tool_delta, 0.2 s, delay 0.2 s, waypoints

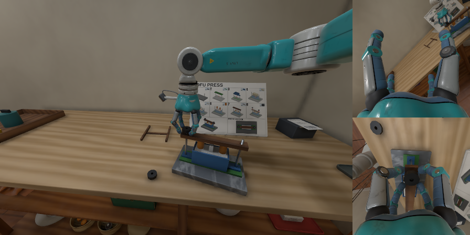R 37 206 365, 0 100 1, 89 -1 46, 42, tips 0 -28 123, 28 0 123, 0 27 123, -28 0 123. L -411 -29 -30, 38 7 92, 93 -5 -38, 126, tips 0 73 123, 73 0 123, 0 -73 123, -73 0 123. Base. Head -31 24. Camera 360, 0 41 91, 100 0 0

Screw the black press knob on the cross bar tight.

R500501500501500391501t500500500i500500500m500500500r500500500 L501500501500500500500 B500500500 E497500
